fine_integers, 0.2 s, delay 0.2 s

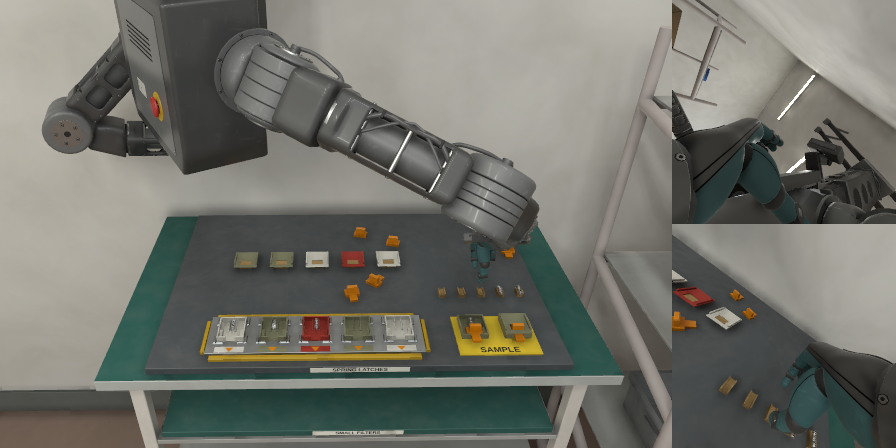R 513 -230 88, 0 0 -100, 48 88 0, 24, tips 15 20 124, 15 74 126, 6 43 74, -10 40 66. L 146 148 518, -40 -20 90, -79 57 -22, 96, tips 15 12 123, 21 -106 124, 4 -106 125, -13 -107 122. Base. Camera -281 -962 873, 42 73 -54, 87 -50 0
51320,-22981,8803,7763,30440,75,2387,1477,1964,12413,1516,7381,12562,643,4321,7435,-985,4043,6567,14588,14767,51807,-122,-4780,9688,9600,1505,1199,12309,2108,-10567,12423,398,-10621,12529,-1253,-10690,12154,0,0,0

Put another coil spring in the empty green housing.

51362,-23082,8831,7756,30453,62,2375,1488,1949,12413,1513,7385,12559,642,4323,7446,-983,4043,6522,14640,14695,51799,-144,-4788,9688,9600,1500,1194,12310,2112,-10562,12425,399,-10616,12531,-1257,-10692,12153,7787,-4383,0
